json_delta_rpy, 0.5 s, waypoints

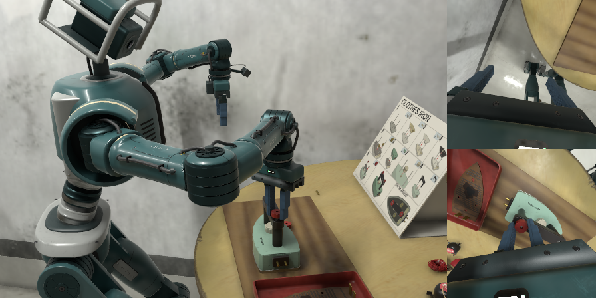R 414 -210 926, 0 0 -100, -68 73 0, 26. L 341 297 1008, 0 1 -100, 0 -100 -1, 110. Base. Camera 203 -1235 1467, 9 93 -35, 99 -10 -4

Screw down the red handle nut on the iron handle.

{"right": {"position": {"x": 0.0, "y": 0.1, "z": 0.0}, "rotation": {"roll": 0.0, "pitch": 0.0, "yaw": -36.4}, "grip": 0.00}, "left": {"position": {"x": -0.2, "y": 0.0, "z": -0.1}}, "base": {"forward": -0.2, "left": 0.1, "turn_left": 0.0}}
